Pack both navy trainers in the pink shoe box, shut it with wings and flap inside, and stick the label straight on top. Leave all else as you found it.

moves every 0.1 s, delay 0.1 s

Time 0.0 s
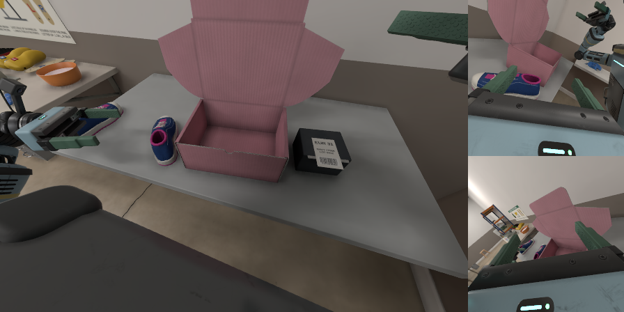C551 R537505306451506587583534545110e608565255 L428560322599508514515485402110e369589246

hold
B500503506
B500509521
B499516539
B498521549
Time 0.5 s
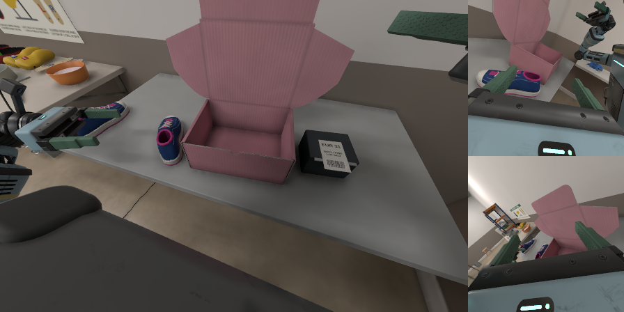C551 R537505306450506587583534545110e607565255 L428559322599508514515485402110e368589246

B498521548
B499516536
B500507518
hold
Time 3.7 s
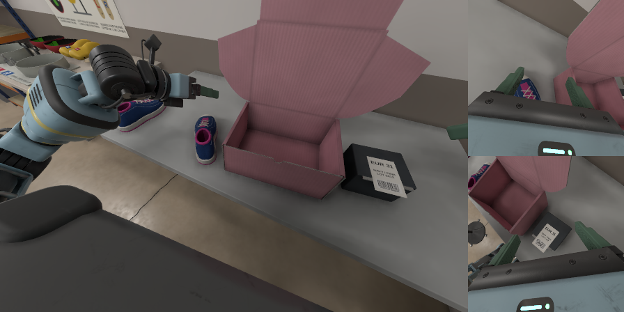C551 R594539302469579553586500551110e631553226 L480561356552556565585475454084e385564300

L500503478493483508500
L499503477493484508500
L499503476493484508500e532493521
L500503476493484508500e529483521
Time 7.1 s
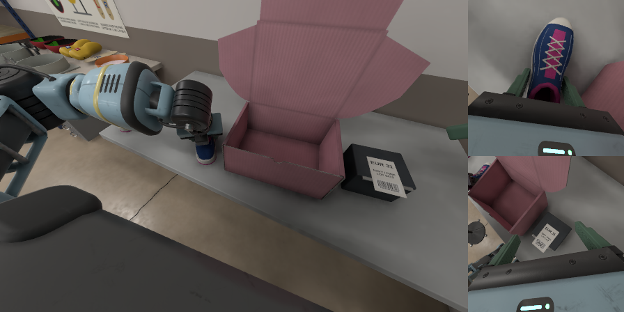C551 R594539302469579553586500551110e631553226 L477590343492586551599500515053e404539316

hold
hold
hold
L500489500
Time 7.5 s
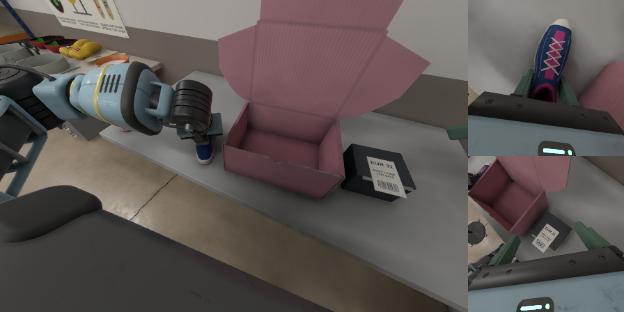C551 R594539302469579553586500551110e631553226 L477590342492586551599500515047e404539316

L501476499500501500493e498485499
L503466495500507499500
L504462491500512499500
L505463489500516499500
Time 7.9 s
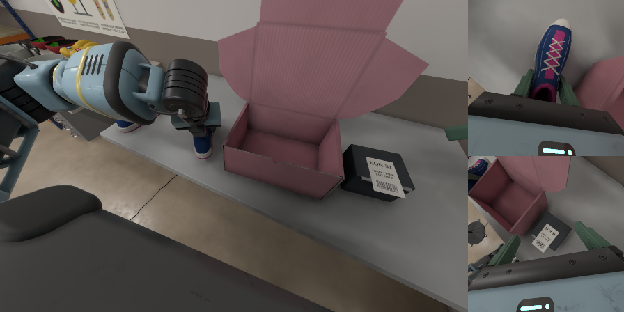C551 R594539302469579553586500551110e631554225 L478577341498586551600499506047e402533315

L506465488501518499500
L507467487500519499500
L507468488500519499500
L508472489500518499500
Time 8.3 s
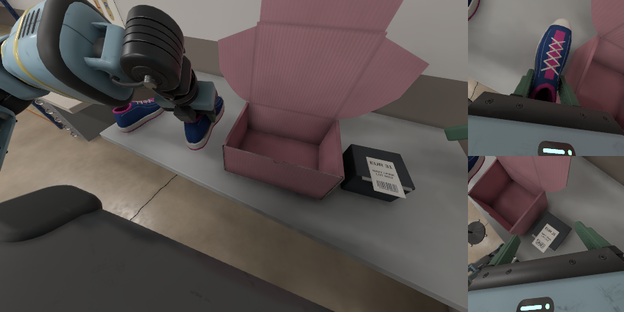C551 R595539302469579553586500551110e631554225 L481562335513586550597498478047e397528312

L510476489500518499500e492489494
L512479490500519498500e495492495
L514482491500519498500e499497498
L516487493500518499500e502499501
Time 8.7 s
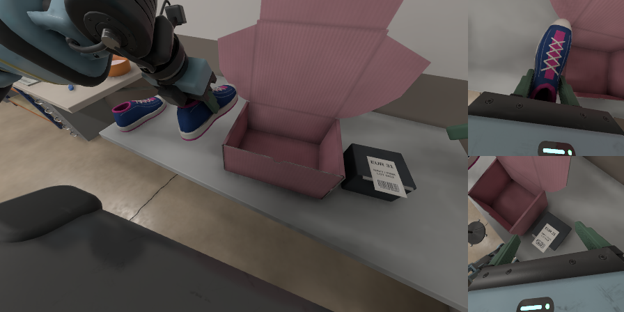C551 R594539302469579553586500551110e631553226 L486552331529585544587496452047e395524310

L517491493500518499500e503501502
L518492494500519498500e503502502
L519495494500519498500e505502503
L520498495500518499500e508503505
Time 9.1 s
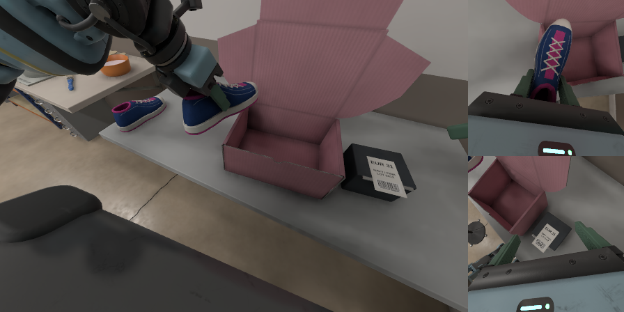C551 R594539302469579553586500551110e631553226 L493549328541585534570494429047e397525311

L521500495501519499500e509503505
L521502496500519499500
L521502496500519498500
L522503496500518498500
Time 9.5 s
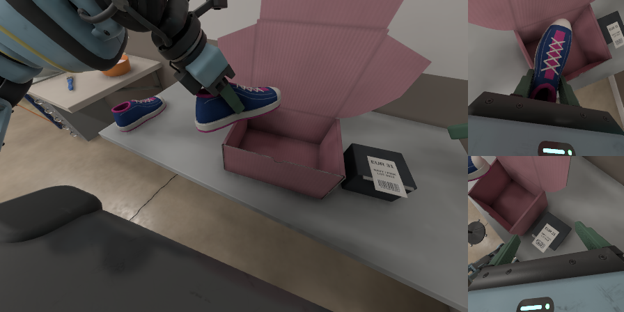C551 R594538302469579553586500551110e631553226 L503549326550584521547493412047e402526313

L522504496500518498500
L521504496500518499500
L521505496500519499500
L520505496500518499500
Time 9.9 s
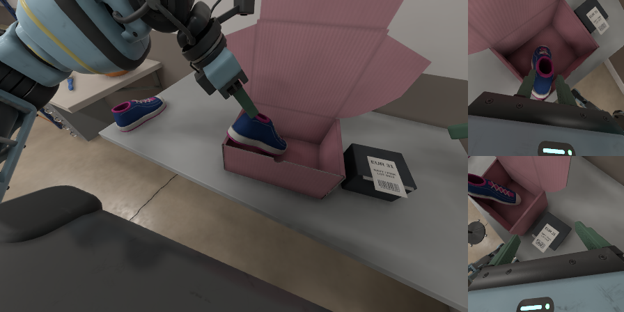C551 R594538302469579553586500551110e631553226 L512551324555583506521492403040e408530317

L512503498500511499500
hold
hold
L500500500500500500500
